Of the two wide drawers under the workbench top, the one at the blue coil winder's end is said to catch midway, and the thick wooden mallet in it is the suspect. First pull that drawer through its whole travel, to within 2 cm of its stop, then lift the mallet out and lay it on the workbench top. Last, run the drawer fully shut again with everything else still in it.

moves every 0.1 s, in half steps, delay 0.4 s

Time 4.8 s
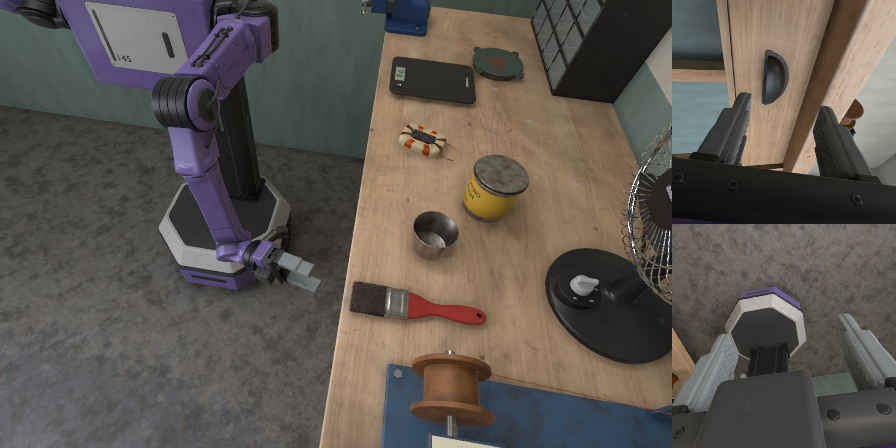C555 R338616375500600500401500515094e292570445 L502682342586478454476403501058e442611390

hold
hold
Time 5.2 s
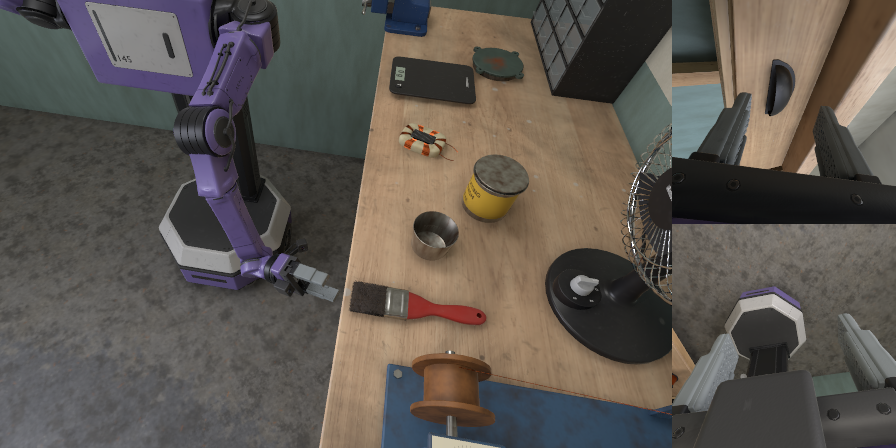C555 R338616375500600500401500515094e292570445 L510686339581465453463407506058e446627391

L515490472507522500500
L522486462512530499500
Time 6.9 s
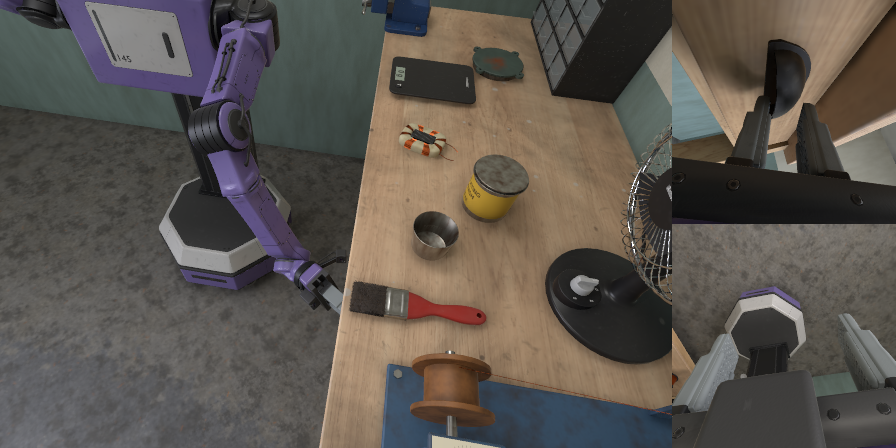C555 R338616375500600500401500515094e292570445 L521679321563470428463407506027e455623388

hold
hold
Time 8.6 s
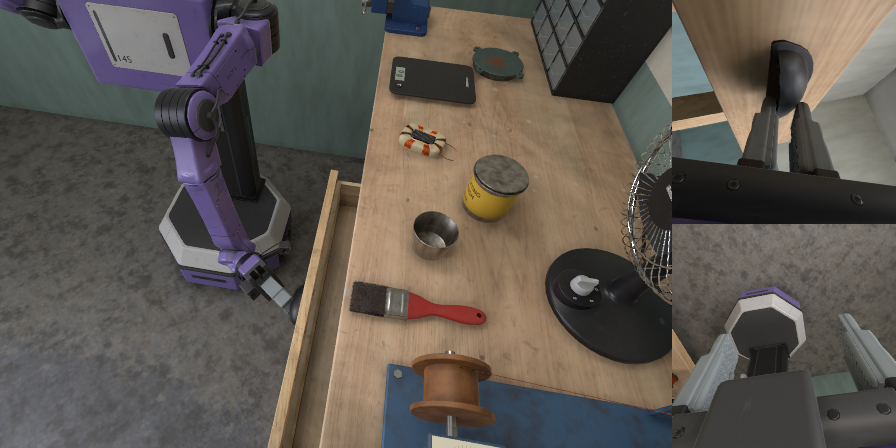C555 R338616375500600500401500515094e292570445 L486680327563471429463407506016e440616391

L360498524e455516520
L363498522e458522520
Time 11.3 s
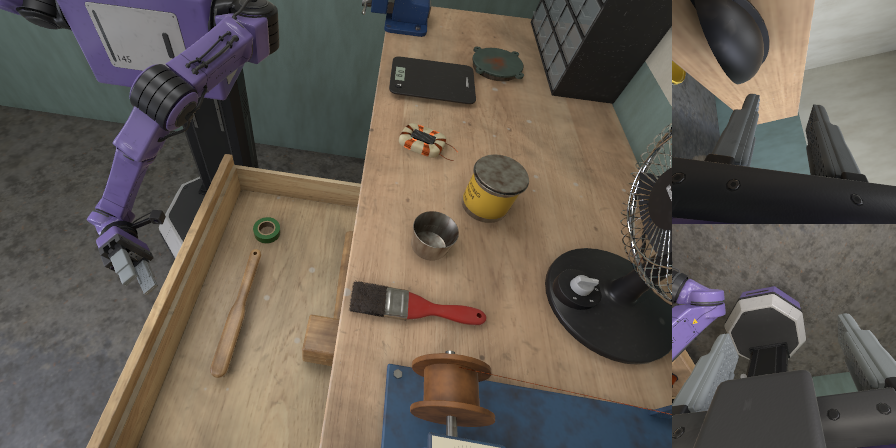C555 R338616375500600500401500515094e292570445 L417671332558491419464408485044e431611394

L511420477547492501506e558452498
L528436477547492501500e562466497
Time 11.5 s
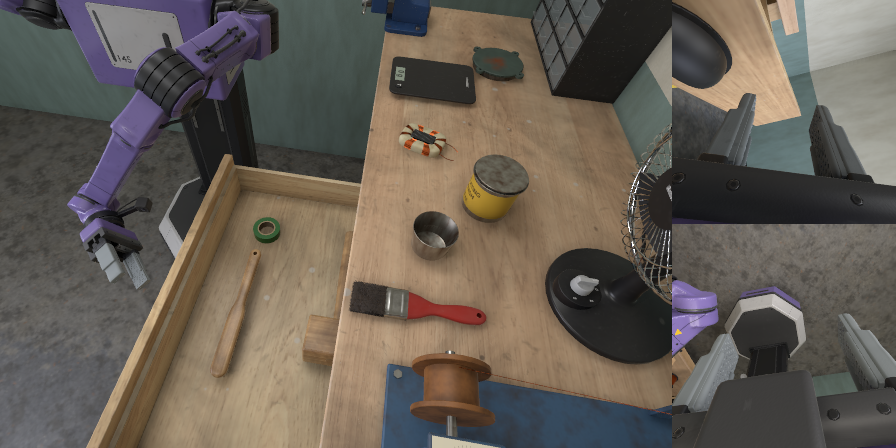C555 R338616375500600500401500515094e292570445 L416662329560503420466411471050e437602393

L549454480546492502506
L576480480547490503500
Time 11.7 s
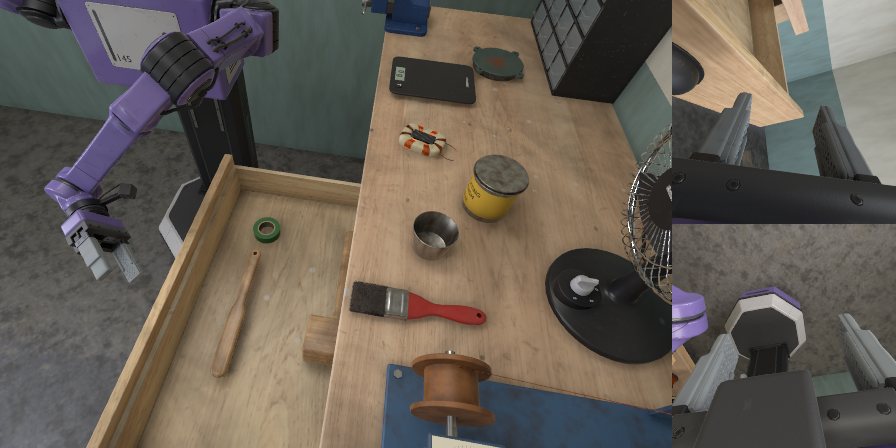C555 R338616375500600500401500515094e292570445 L416654327562515423468415458057e442595392

L596500480547492503506e587496494
L615520482547492503500e594508494
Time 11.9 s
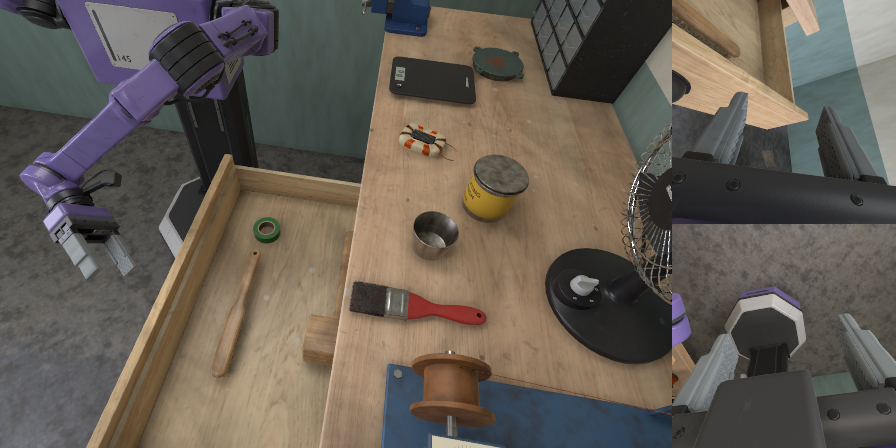C555 R338616375500600500401500515094e292570445 L417647325564526428469422445063e447591392

L626532484546492502506e594518497
L632538485543492501500e589522500
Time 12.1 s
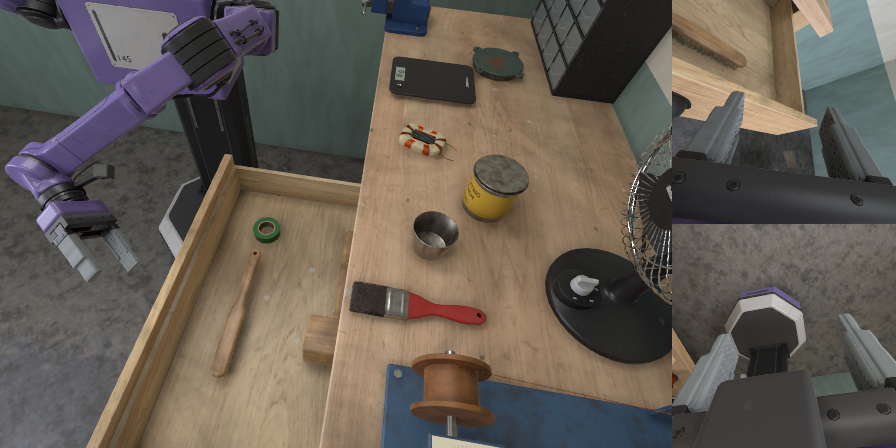C555 R338616375500600500401500515094e292570445 L421644323566536434471431434069e453588392

L632540485543492501513e581526503
L630538483543492501500e572530505
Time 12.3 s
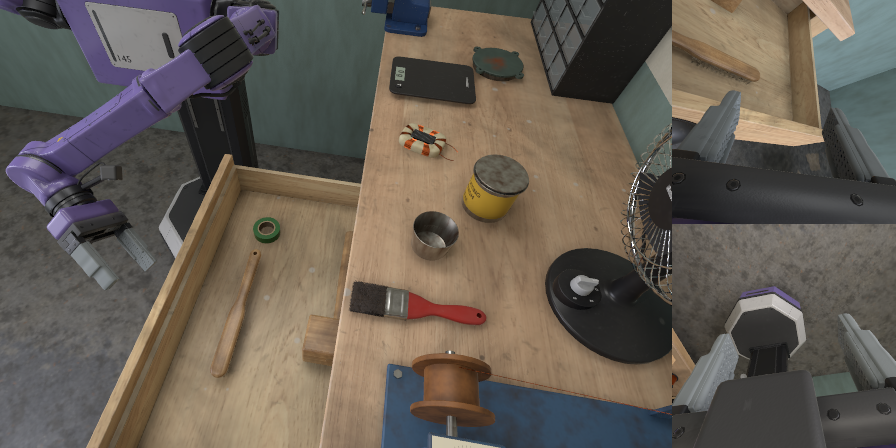C555 R338616375500600500401500515094e292570445 L430644322567546441474441424075e460587391

L629538484543492501500e561532506
L630540486541492503500e553534506
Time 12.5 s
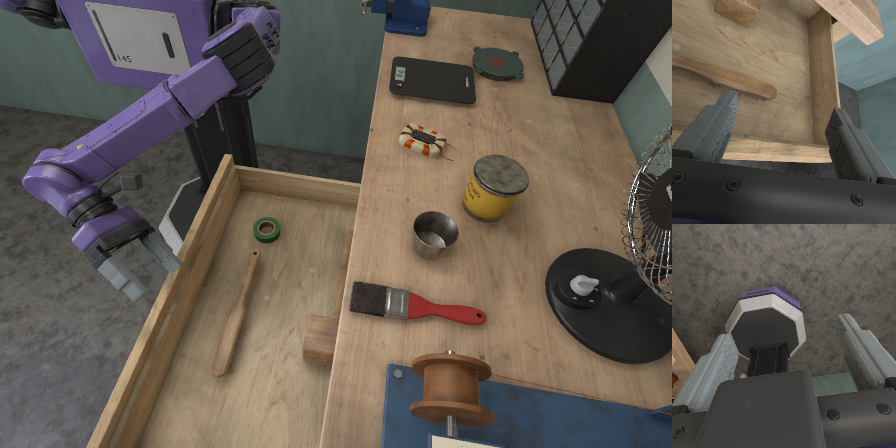C555 R338616375500600500401500515094e292570445 L441647320568554450476452416081e468588391

L626542486538492502500e542536504
L616554486531494502500e534540503
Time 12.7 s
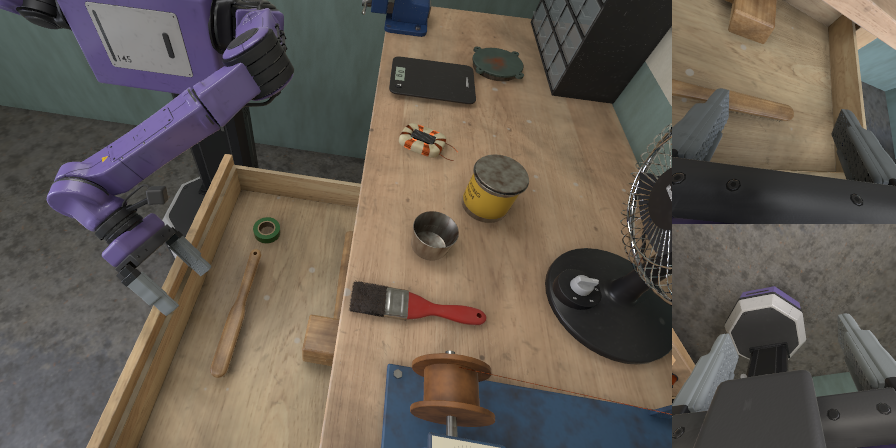C555 R338616375500600500401500515094e292570445 L453650319569560459478463410094e476590391

L601564487523496501500e523540501
L577562487e517538500
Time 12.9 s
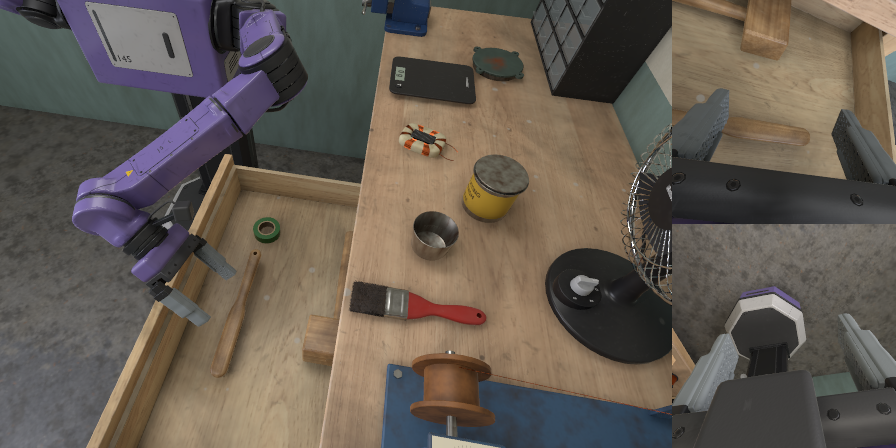C555 R338616375500600500401500515094e292570445 L464654317569565469481475405094e481593391

L550550491
L525530494500500500500
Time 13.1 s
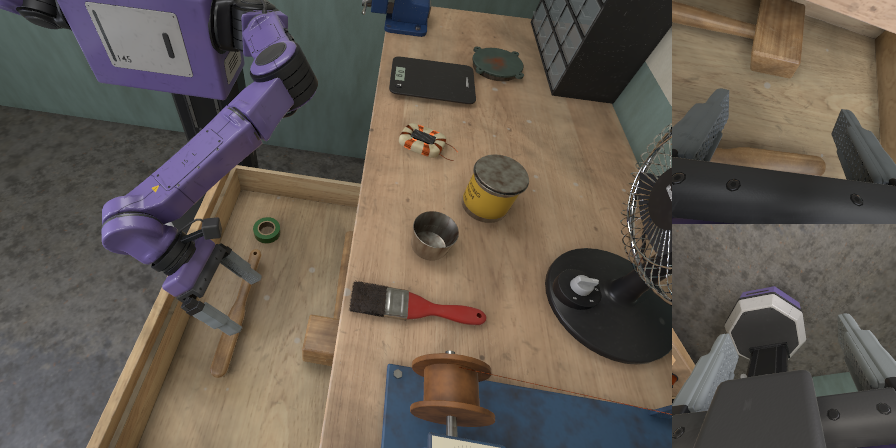C555 R338616375500600500401500515094e292570445 L475657316569569479483486402094e486596392

hold
hold
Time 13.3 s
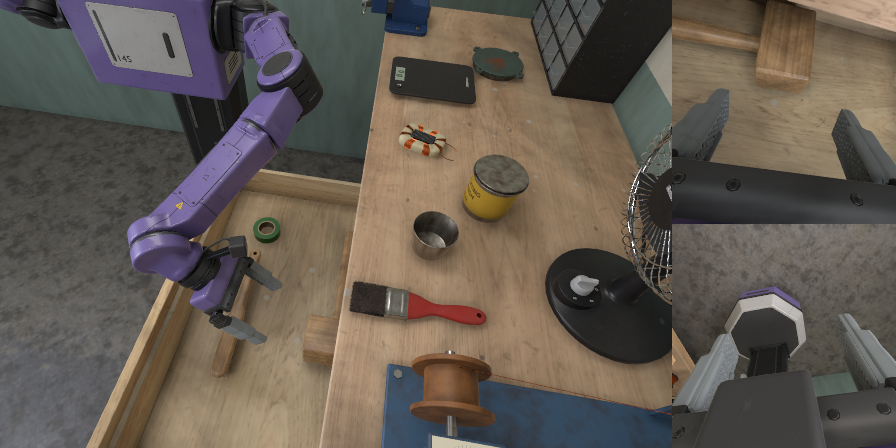C555 R338616375500600500401500515094e292570445 L484663315569571484485493401094e488600392

hold
hold
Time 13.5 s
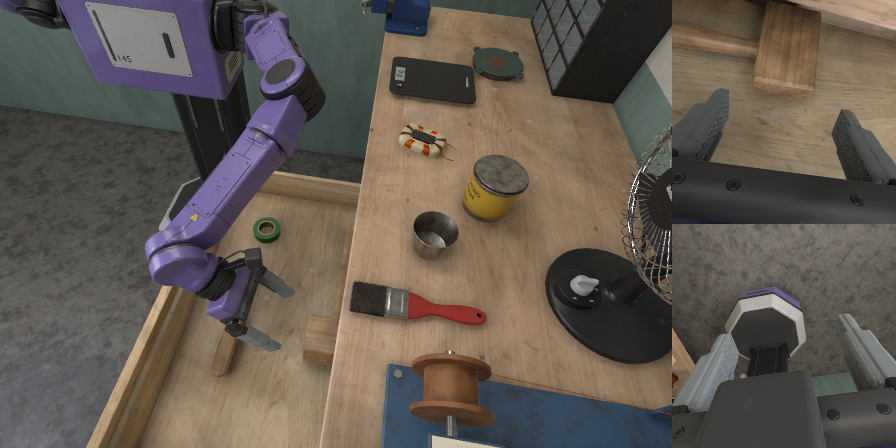C555 R338616375500600500401500515094e292570445 L488668314569571485485494401094e489603392

hold
L512512499
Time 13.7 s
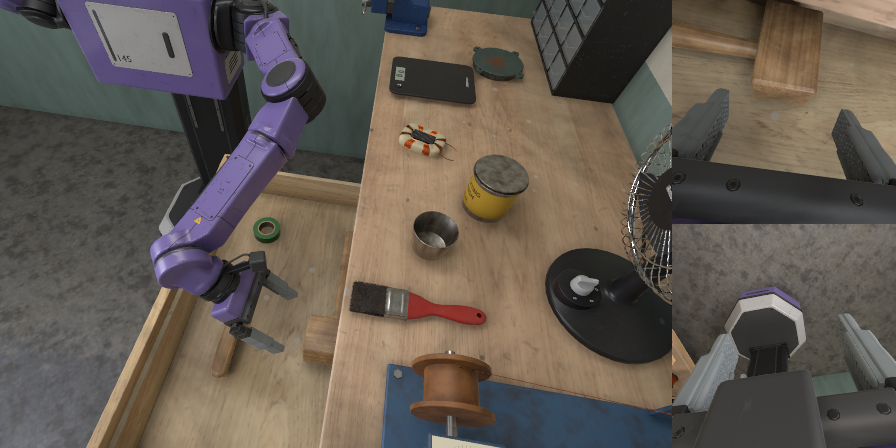C555 R338616375500600500401500515094e292569445 L489669314569571485485494401094e489604392

L527526496
L547546491
L562560487
L562560487
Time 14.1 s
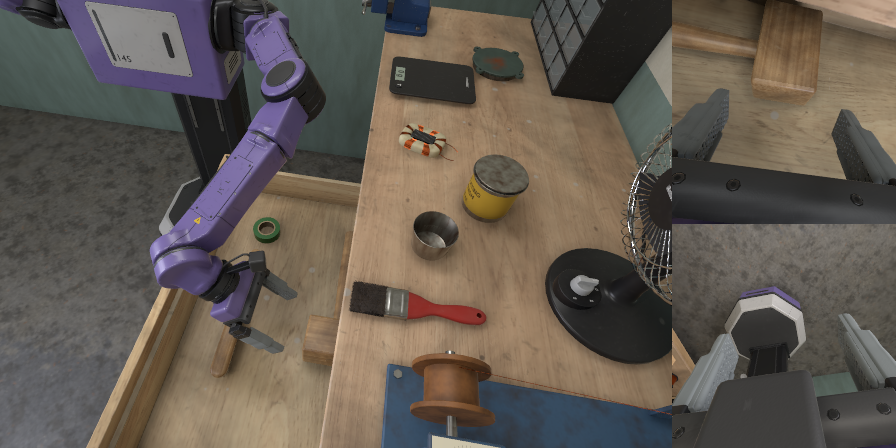C555 R338616375500600500401500515094e292570445 L489669314569571485485494401094e489604392

L555554490
L540540491
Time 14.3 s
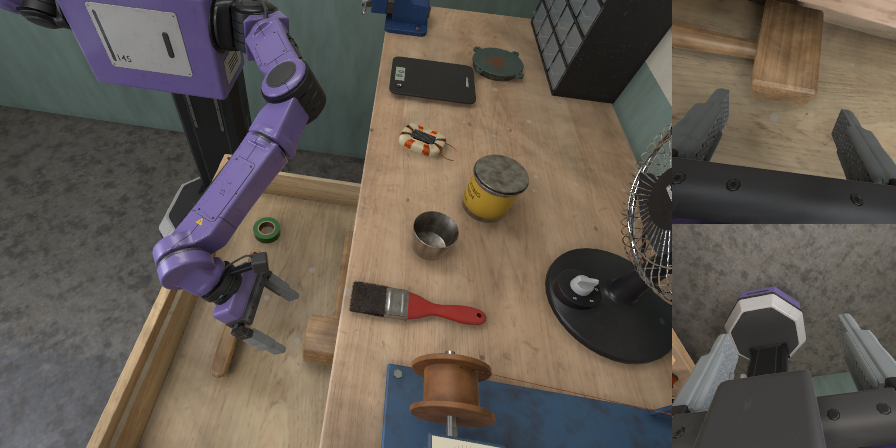C555 R338616375500600500401500515094e292570445 L490670313569570485485494401094e490605392

L533530494
L519518496
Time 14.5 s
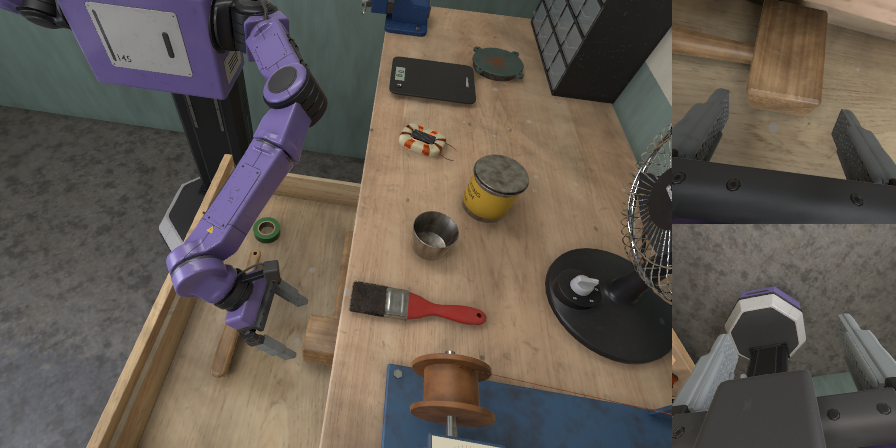C555 R338616375500600500401500515094e292570445 L495675312569571485485494401094e490607392

L509508499e503510500
Le503506500
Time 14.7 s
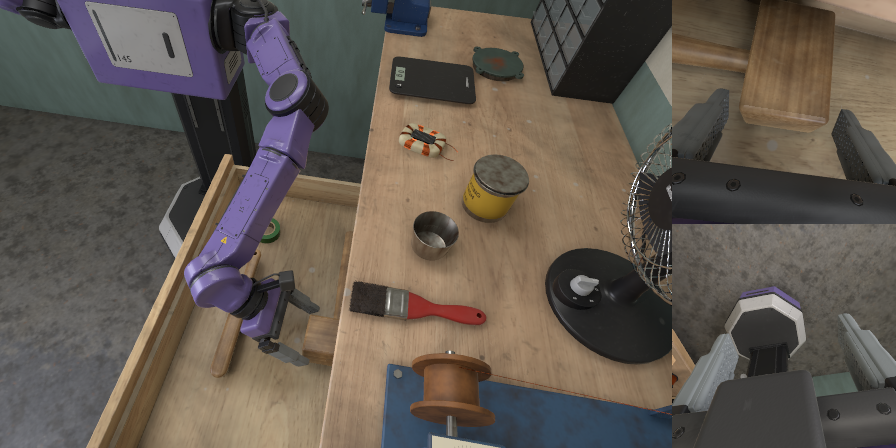C555 R338616375500600500401500515094e292570445 L500680311569571485485494401094e490610392

hold
L500500500
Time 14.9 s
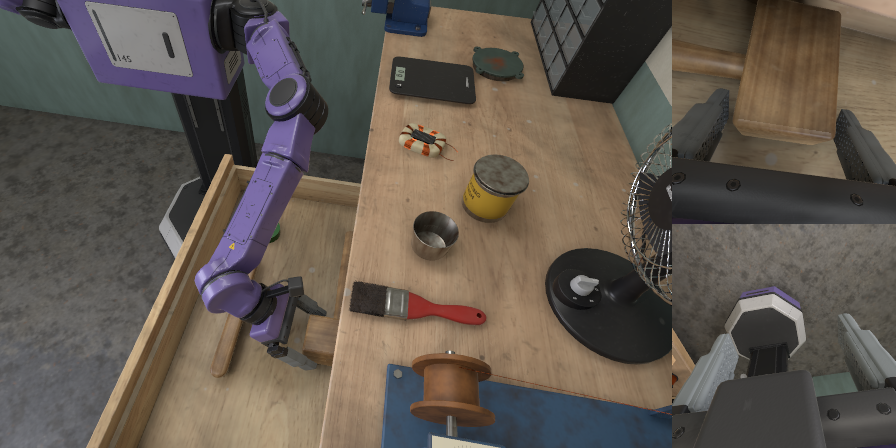C555 R338616375500600500401500515094e292570445 L503683311569571485485494401094e490612392

L500500500500500500460
L500500500500500500460
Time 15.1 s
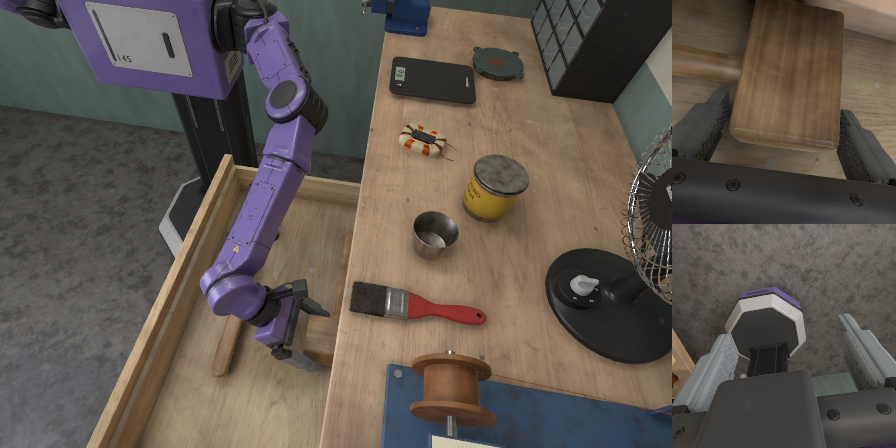C555 R338616375500600500401500515094e292570445 L505684310569570485485494401094e490612392

L500500500500500500460
L500500500500500500490
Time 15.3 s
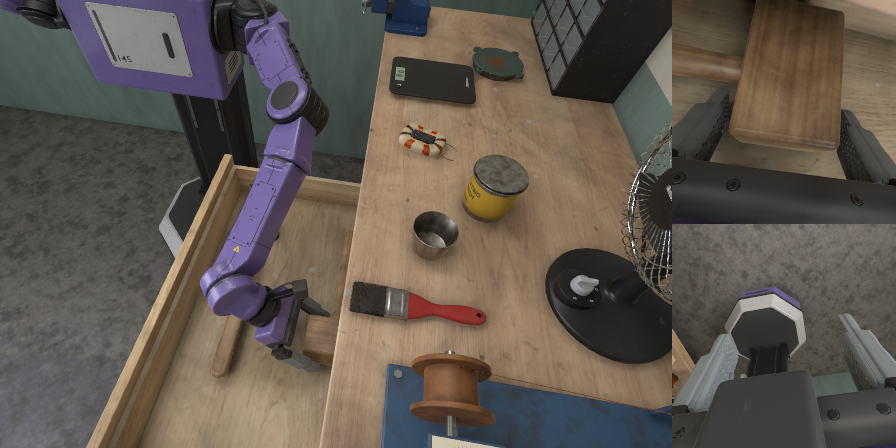C555 R338616375500600500401500515094e292570445 L505685310569571485485494401094e491613392

L500500500500500500490
L500500500500500500490
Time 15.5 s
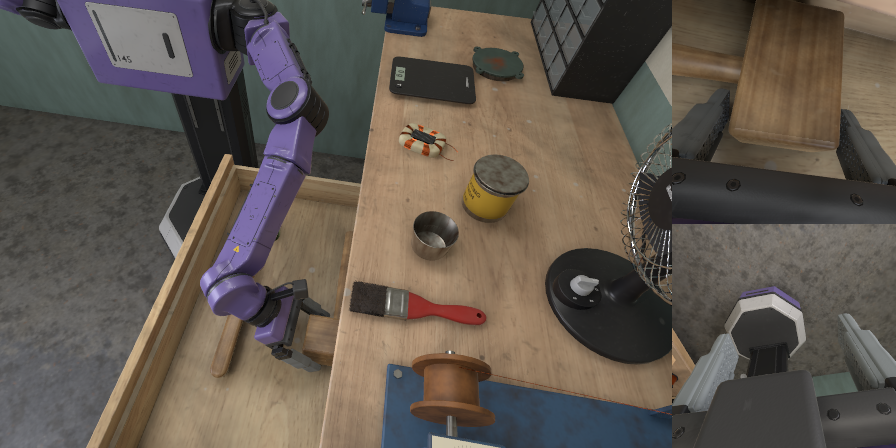C555 R338616375500600500401500515094e292570445 L505685310569571485485494401079e491613392

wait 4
L487488502
L471478504
L443468509
L419466514e481482494
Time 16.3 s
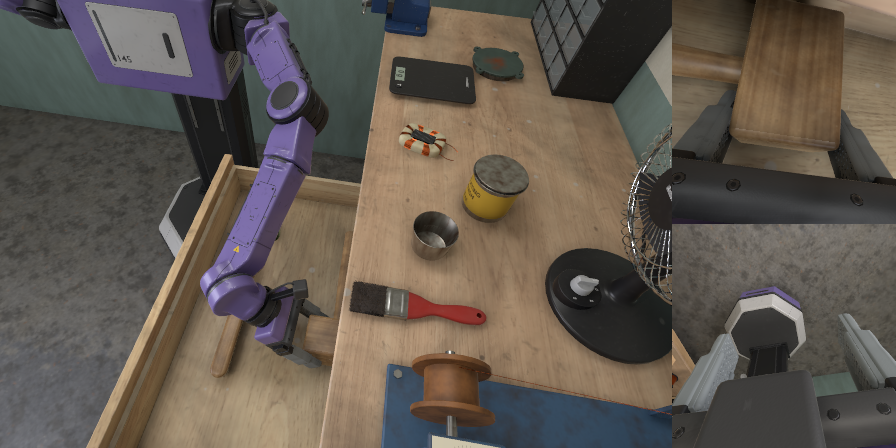C555 R338616375500600500401500515094e292570445 L505685310569570485485494401079e491613392

L400464518e469486488
L398460519
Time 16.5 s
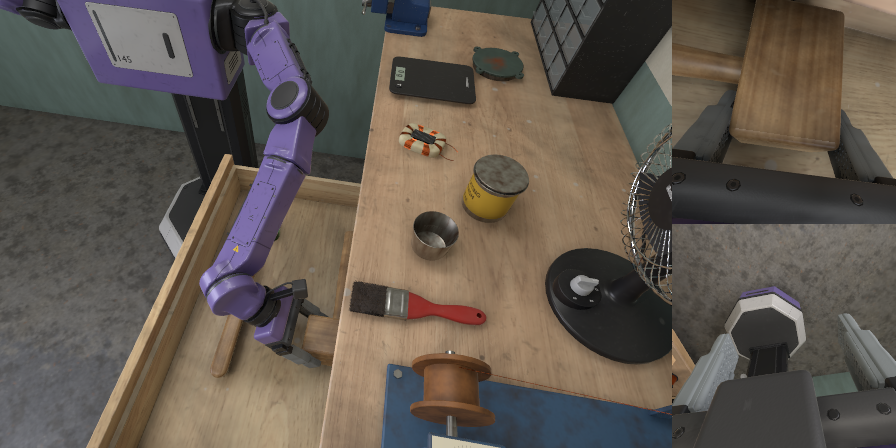C555 R338616375500600500401500515094e292570445 L504684311569571485485493401079e491613392

L420436525502498499500
L450406533
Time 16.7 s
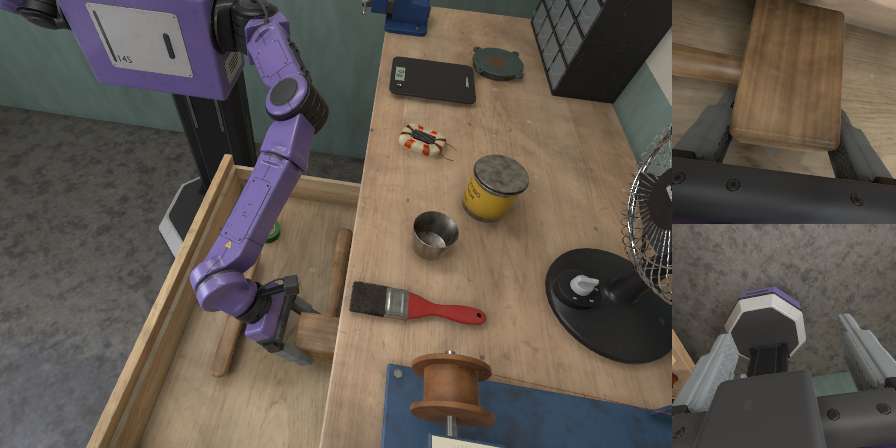C555 R338616375500600500401500515094e292570445 L499682311569571485485493401079e490611392

L482380540500496500500e530432518
L499370543500496497500e537434525
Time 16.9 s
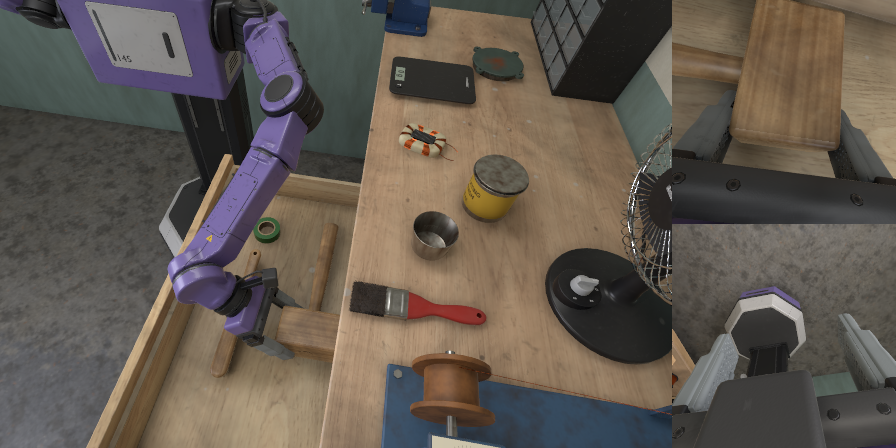C555 R338616375500600500401500515094e292569445 L490679313569571485485493401079e488610391

L503366542500494497500
L503366542
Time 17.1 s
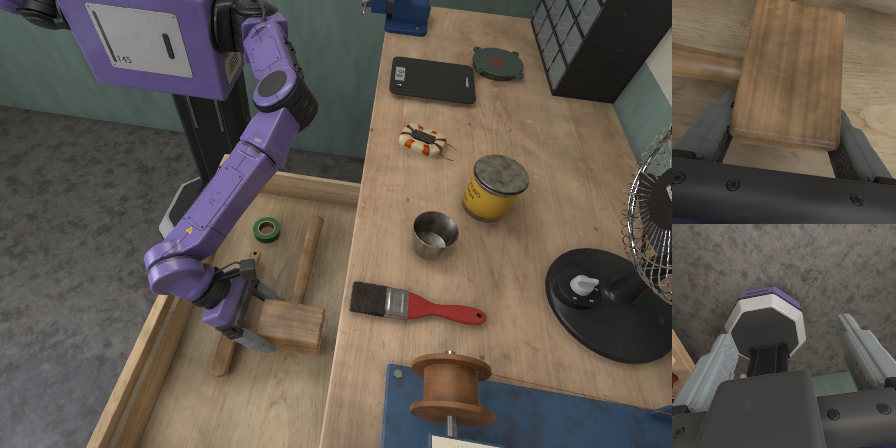C555 R338616375500600500401500515094e292570445 L483674315569571485486493401079e486607391

L502368540502496499500
L504374539502496499500e518436532
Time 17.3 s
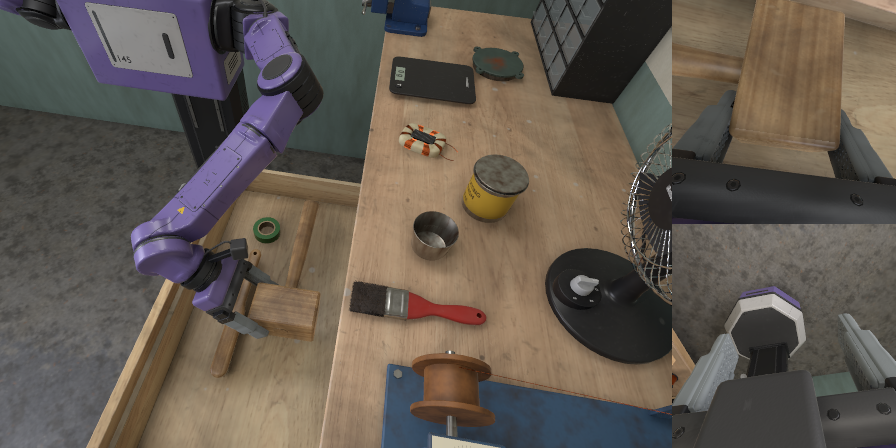C555 R338616375500600500401500515094e292570445 L481666317569571486486493401079e488601392

L503396532
L505422524500496497500
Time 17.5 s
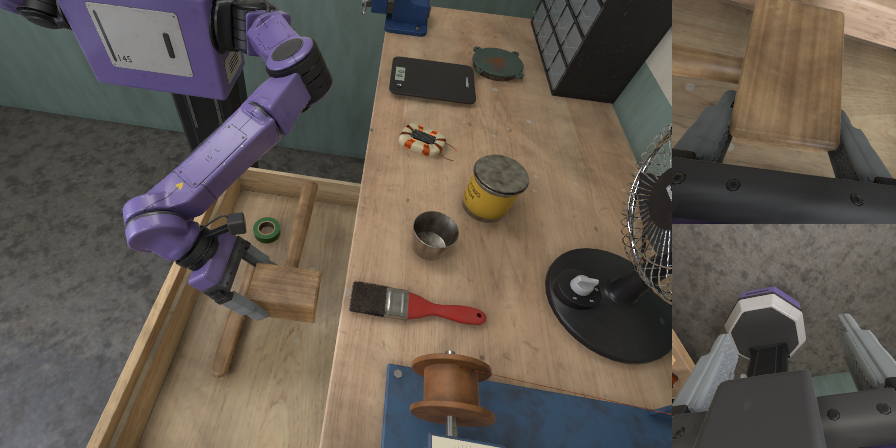C555 R338616375500600500401500515094e292570445 L482652322569571487488493401079e492596394

L502456513
hold
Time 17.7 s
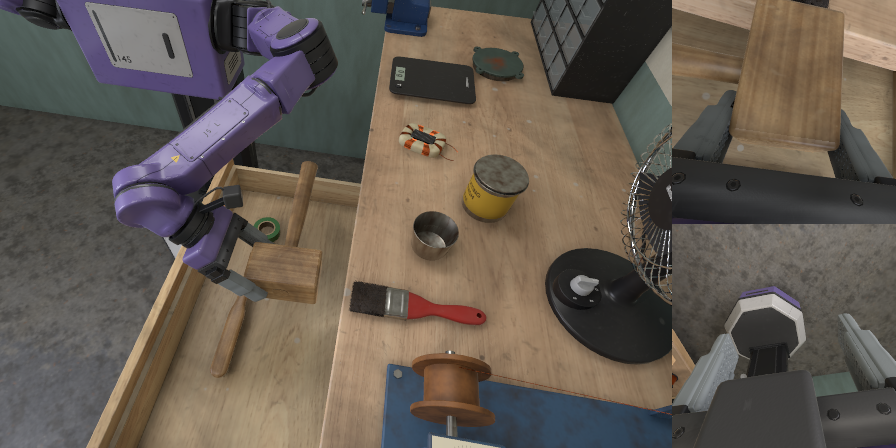C555 R338616375500600500401500515094e292570445 L482641326569571488489493401079e494589397

L498494501502500499500
L500496500
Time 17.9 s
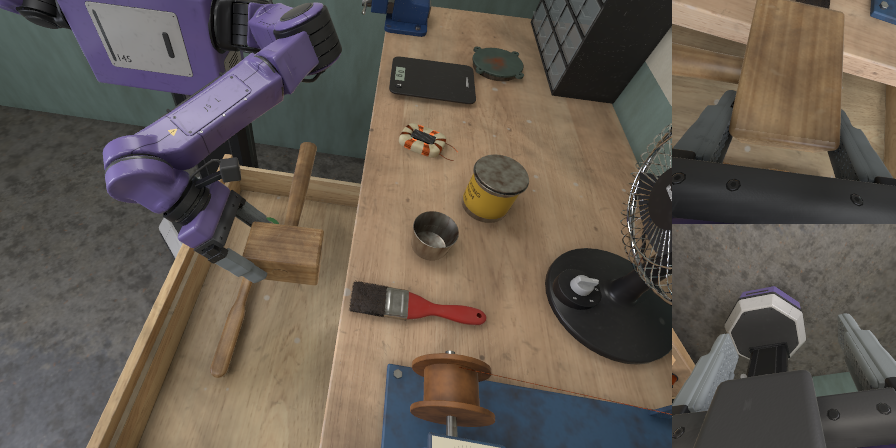C555 R338616375500600500401500515094e292569445 L482632328569571488490493401079e495584400

hold
L502496503
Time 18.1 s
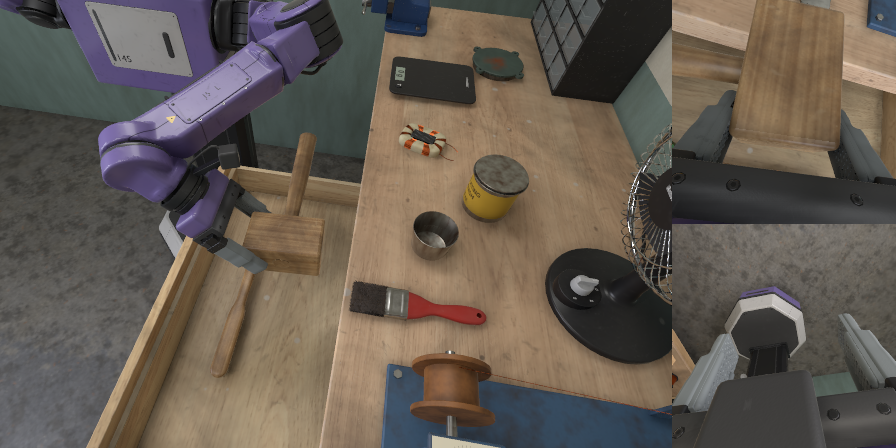C555 R338616375500600500401500515094e292569445 L482629329570571489491493401079e495581401

L512496513
L526496526500498497500
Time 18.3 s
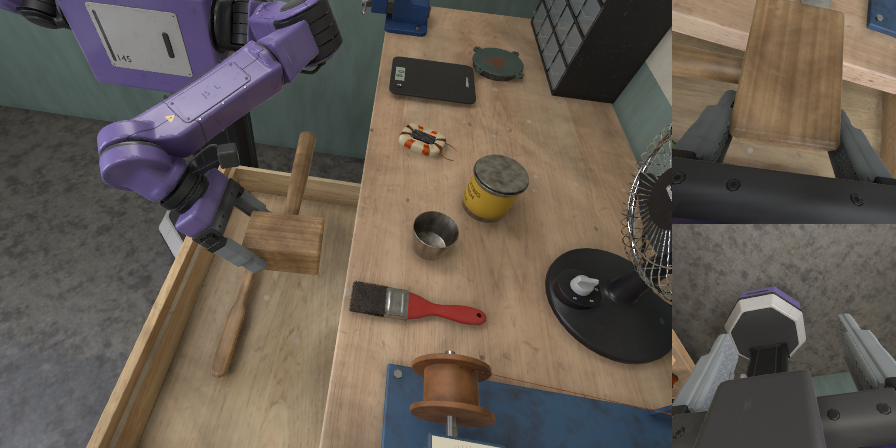C555 R338616375500600500401500515094e292569445 L482629329570571489491493401079e495581401

L549496548500496497500
L569498566502494499500e570502550
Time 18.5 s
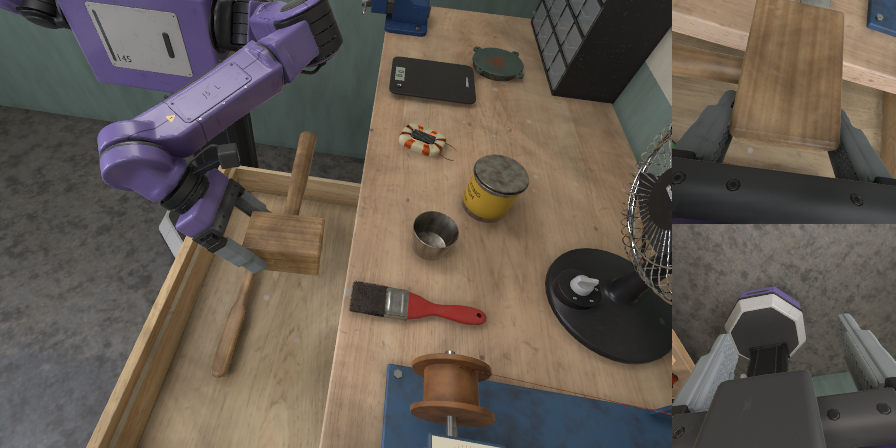C555 R338616375500600500401500515094e292569445 L482629329570571489491493401079e495581401

L584498580502494499500
L592498587502492499500
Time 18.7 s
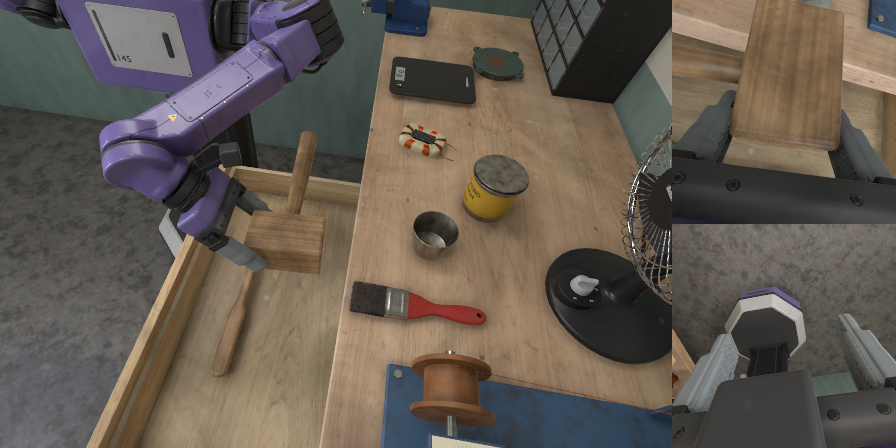C555 R338616375500600500401500515094e292569445 L483629330570571489491493401079e496581402

L594496590503492498500
L594496590503492498500e578518589
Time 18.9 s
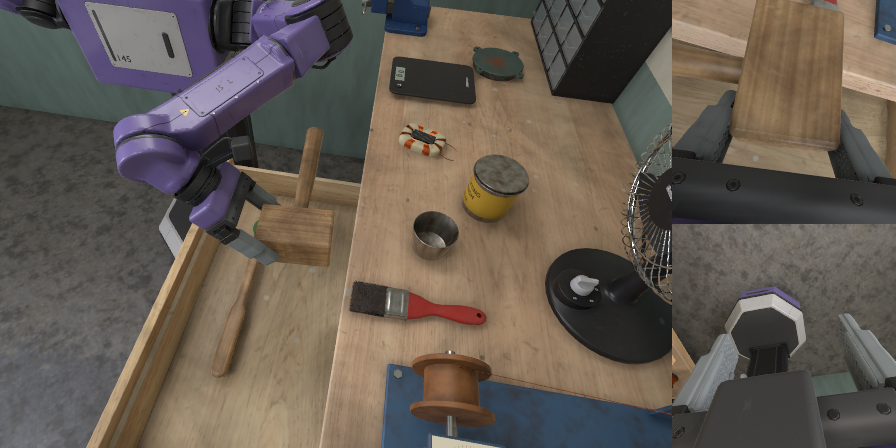C555 R338616375500600500401500515094e292569445 L488629334570571489492493401079e500580404

L594500590503492498500
L596506586502492499500
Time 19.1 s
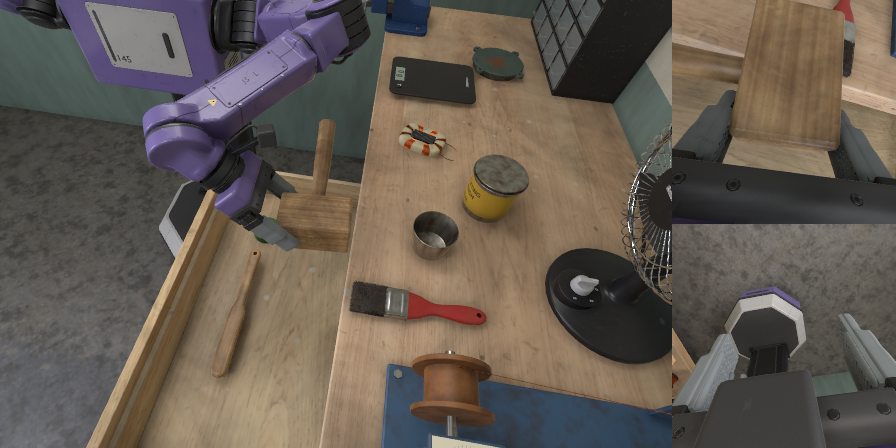C555 R338616375500600500401500515094e292570445 L495629341570571491494493400079e507581410

L597522578
L595540565
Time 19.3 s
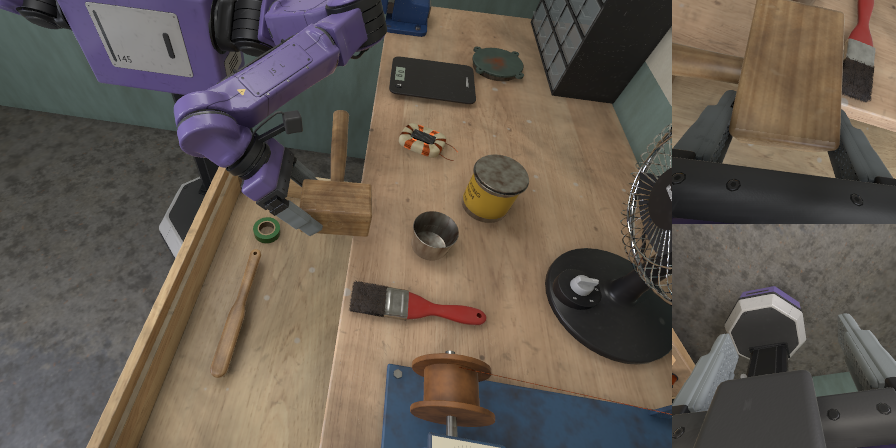C555 R338616375500600500401500515094e292570445 L504629349570571492496493400079e515583417

L581560548
L560568533
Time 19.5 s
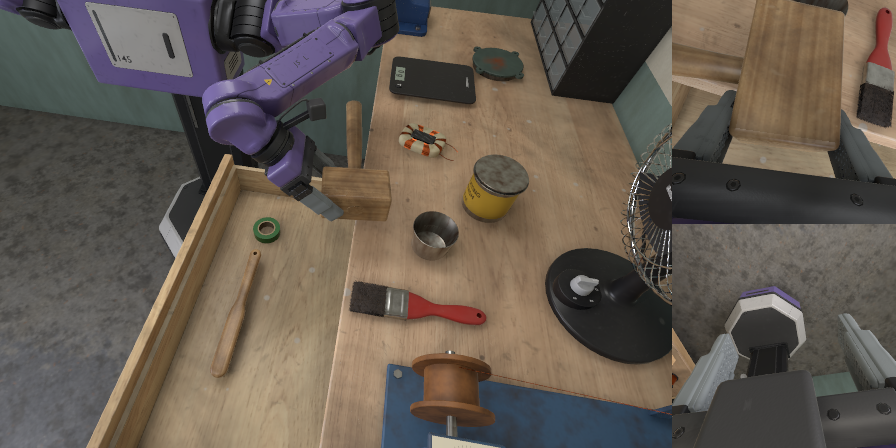C555 R338616375500600500401500515094e292570445 L512629357570571494498493400079e522585425

L536562519e511576529
L517548510502498496500e506532515
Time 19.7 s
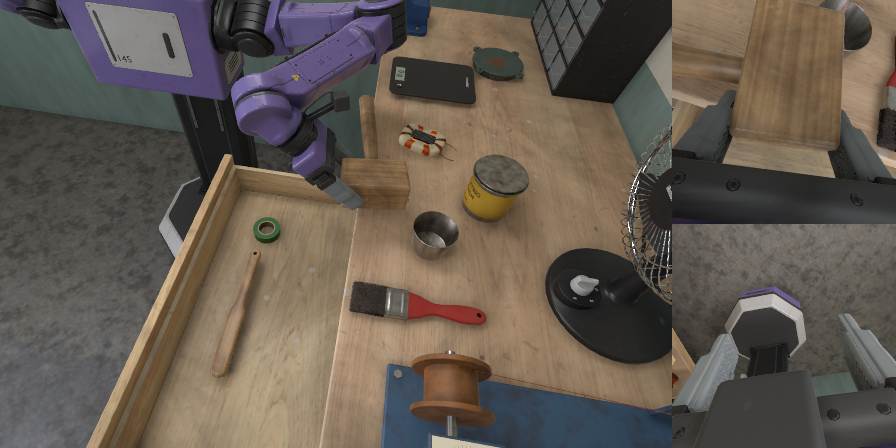C555 R338616375500600500401500515094e292570445 L521631363570571495499493400079e529592433

L505528504e502502506
L498514501502500499515e502496499
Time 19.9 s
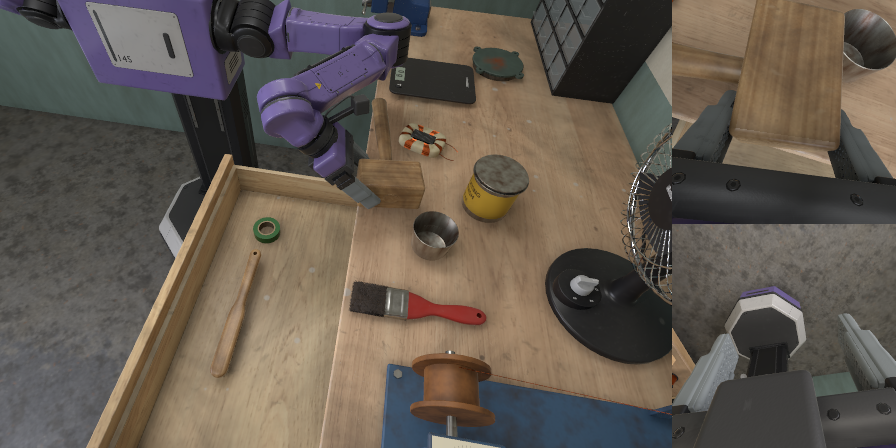C555 R338616375500600500401500515094e292570445 L528636367570571495499493400079e533604440

L499500498500500500500
hold
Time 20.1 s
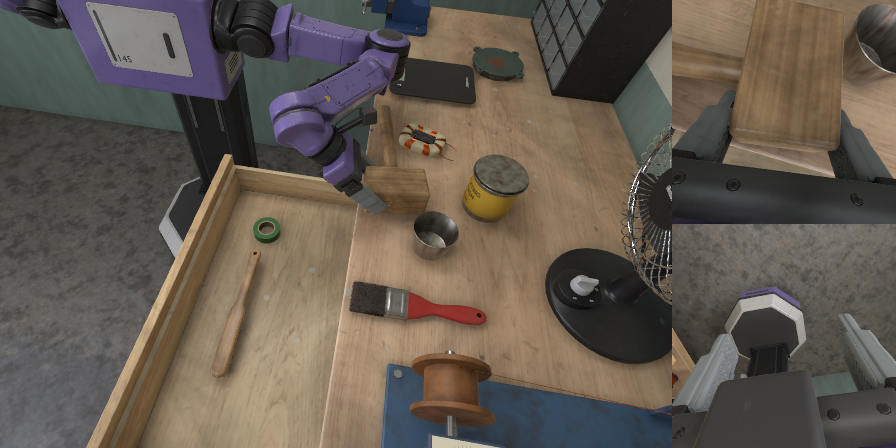C555 R338616375500600500401500515094e292570445 L531642369570571495500493400079e534614443

L501500502
hold
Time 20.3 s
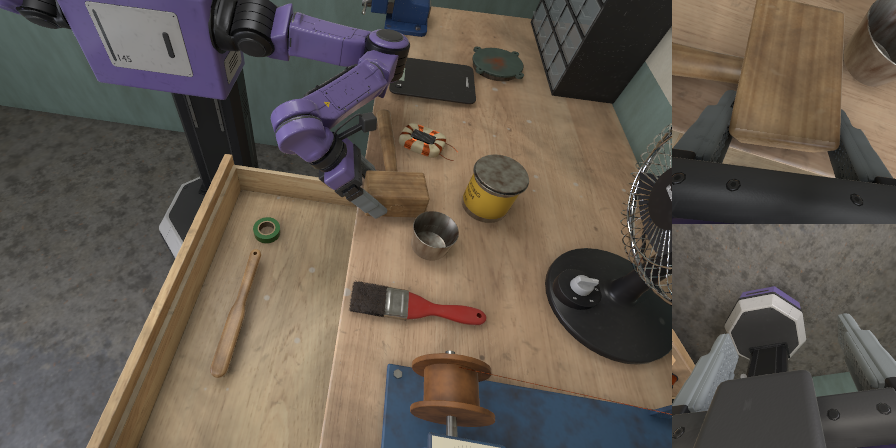C555 R338616375500600500401500515094e292570445 L531645369571571496500494400079e534615444

hold
hold
